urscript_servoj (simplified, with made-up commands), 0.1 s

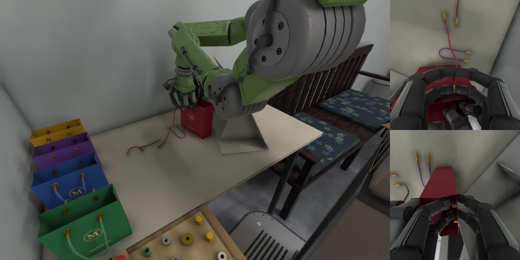R joints -19 32 32 20 141 127 -114, 530 -14 141, -31 -1 -95, -2 -100 1, 0, tips 18 -4 145, 18 8 147, -18 10 147, -18 -2 146. L joints -19 3 25 77 136 118 -22, 528 64 129, 17 1 -98, 98 0 17, 0, tips 18 7 131, 18 -5 131, -18 -9 130, -18 9 130. Torso joints 823. Base. Camera -17 477 509, 60 -54 -59, -67 -74 -2
right: servoj([-0.3396, 0.5624, 0.5554, 0.3575, 2.4539, 2.2112, -1.9904])
right: rq_move(255)
right: set_thumb([0.018, -0.004, 0.145])
right: set_index([0.018, 0.008, 0.147])
right: set_middle([-0.018, 0.010, 0.147])
right: set_ring([-0.018, -0.002, 0.146])
left: servoj([-0.3263, 0.0566, 0.4393, 1.3425, 2.3821, 2.0604, -0.3773])
left: rq_move(255)
left: set_thumb([0.018, 0.007, 0.131])
left: set_index([0.018, -0.005, 0.131])
left: set_middle([-0.018, -0.009, 0.130])
left: set_ring([-0.018, 0.009, 0.130])
set_torso([0.823])
set_base([0.000, 0.000, 0.0000])

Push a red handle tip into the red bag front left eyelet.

right: servoj([-0.3455, 0.5697, 0.5454, 0.3592, 2.4679, 2.2073, -1.9837])
right: set_thumb([0.018, 0.007, 0.139])
right: set_index([0.018, -0.017, 0.134])
right: set_middle([-0.018, -0.014, 0.135])
right: set_ring([-0.018, 0.018, 0.134])
left: servoj([-0.3253, 0.0582, 0.4376, 1.3389, 2.3864, 2.0594, -0.3799])
left: set_thumb([0.018, -0.014, 0.113])
left: set_index([0.018, 0.026, 0.102])
left: set_middle([-0.018, 0.021, 0.105])
left: set_ring([-0.018, -0.021, 0.105])
